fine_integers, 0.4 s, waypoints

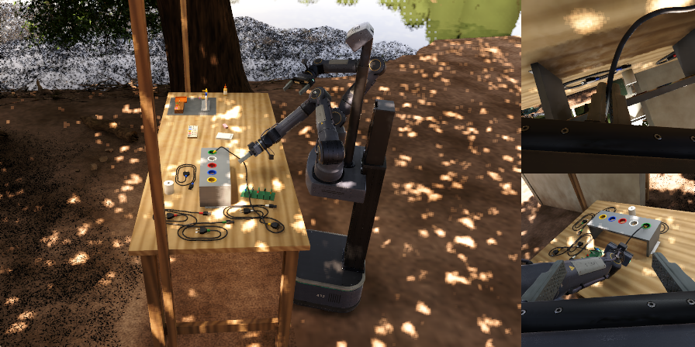R 308 -175 420, 50 76 -41, 79 -60 -13, 110. L 526 84 93, 69 48 -53, -30 87 39, 5. Base. Camera 59 1990 1246, 16 -83 -53, -98 -21 4
30751,-17471,42005,-20452,-9109,-12216,11000,52621,8385,9344,-1353,21973,6314,480,0,0,0

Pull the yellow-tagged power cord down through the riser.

30760,-17457,42010,-20458,-9122,-12223,11000,54723,8999,17087,3175,23840,8660,0,20,-18,3
